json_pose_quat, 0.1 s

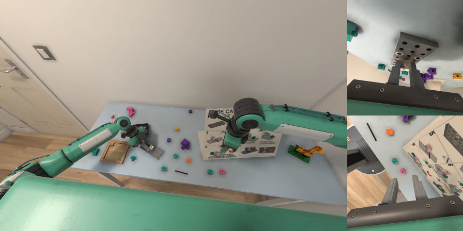R 391 -177 1004, 0 0 -100, 94 -34 0, 32. L 440 180 812, -21 -66 -72, 95 -30 0, 19. Base. Head 6 50. Camera 131 9 1488, 64 7 -77, 11 -99 0
{"right": {"position": [0.391, -0.177, 1.004], "rotation": [0.000, -0.818, -0.576, -0.003], "gripper": 0.032}, "left": {"position": [0.440, 0.180, 0.812], "rotation": [0.218, 0.749, 0.548, -0.301], "gripper": 0.019}, "base": [0.000, 0.000, 0.000], "head": [0.110, 0.873]}

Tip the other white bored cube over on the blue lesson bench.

{"right": {"position": [0.391, -0.178, 1.004]}, "left": {"position": [0.440, 0.181, 0.811], "rotation": [0.221, 0.744, 0.555, -0.300], "gripper": 0.000}}
